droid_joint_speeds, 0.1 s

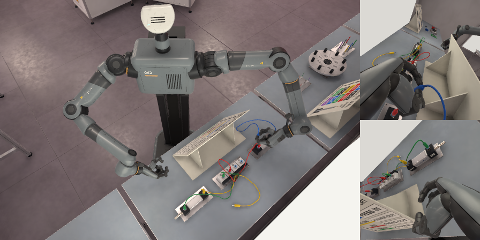R joints 48 54 -70 103 115 -48 48, 424 3 146, -73 63 -27, 60 40 -69, 12, tips 17 27 108, 26 66 109, 6 44 75, -13 40 66. L joints -13 104 -53 79 0 80 109, 267 480 194, -46 -72 -52, -88 41 21, 0, tips 15 -35 106, 25 -56 109, 6 -45 63, -14 -43 57. Torso joints 810. Base. Camera 893 156 1314, -53 -7 -84, -6 100 -4

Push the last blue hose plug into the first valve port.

[0.00, 0.00, 0.00, 0.00, 0.00, 0.00, 0.00, 0.87, 0.000, 0.000, 0.000, 0.000, 0.000, 0.000, 0.000, 0.000, 0.000, 0.000, 0.000, 0.000, 0.27, -0.37, 0.00, 0.02, -0.24, -0.61, 0.69, 1.00, 0.000, 0.000, 0.000, 0.000, 0.000, 0.000, 0.000, 0.000, 0.000, 0.000, 0.000, 0.000, 0.001, 0.000, 0.000, 0.00]
